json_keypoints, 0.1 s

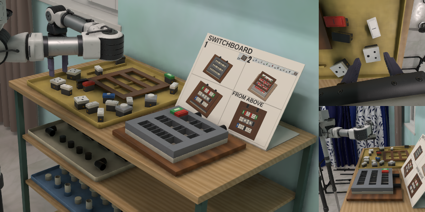R 585 148 77, 0 1 -100, -99 -13 0, 57. Base. Camera -545 -1455 818, 66 62 -41, 70 -71 5
{"arm": {"points": [585.1, 147.7, 197.1, 623.5, 153.3, 77.1, 546.9, 143.6, 77.0]}, "base": [0.0, 0.0, 0.000]}

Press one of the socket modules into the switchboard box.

{"arm": {"points": [585.0, 147.7, 196.8, 623.5, 153.5, 76.9, 546.9, 143.8, 76.7]}, "base": [0.1, 0.0, 0.000]}
